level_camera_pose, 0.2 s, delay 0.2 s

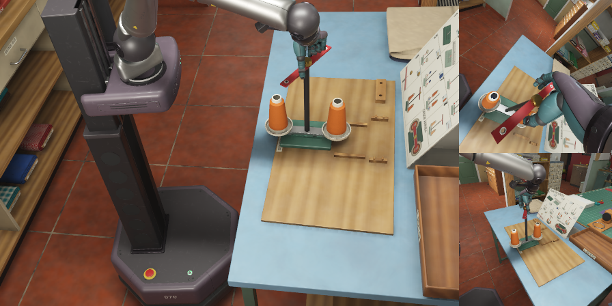R 98 902 1152, 0 100 0, 24 0 97, 76, tips 14 1 125, 24 92 126, 7 92 125, -10 41 62, -21 40 57. Base. Camera 1186, -8 73 68, 99 11 0
R524726538500600500524500597076t500500500i500500500m500500500r500500500l500500500 B500500500

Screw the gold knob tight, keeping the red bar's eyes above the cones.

R525721538500600500515500599069t502505499i500495499m500493500r500499504l500499503
